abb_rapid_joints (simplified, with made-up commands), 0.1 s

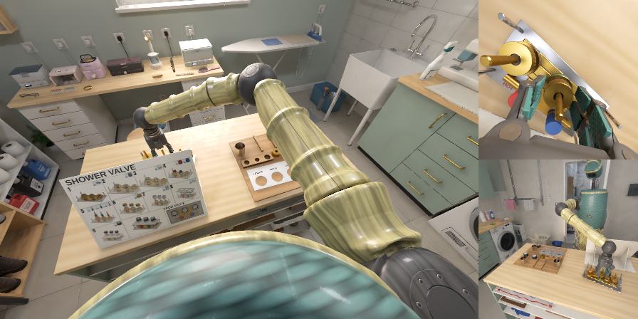R joints 95 2 63 73 -77 -66 -129, 799 177 928, 0 -1 -100, 26 -96 1, 56. Torso joints 770. Base. Head -16 50. Camera 124 -21 1614, 61 -17 -77, -27 -96 0
MoveAbsJ [95.2,2.3,62.5,73.1,-76.6,-66.5,-128.5], v10, fine, tool0;
g_MoveTo 55.8;
Set_torso [770.3];
Set_base [0.0,0.0,0.0];
Set_head [-15.9,50.3];

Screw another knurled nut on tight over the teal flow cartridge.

g_MoveTo 38.9;
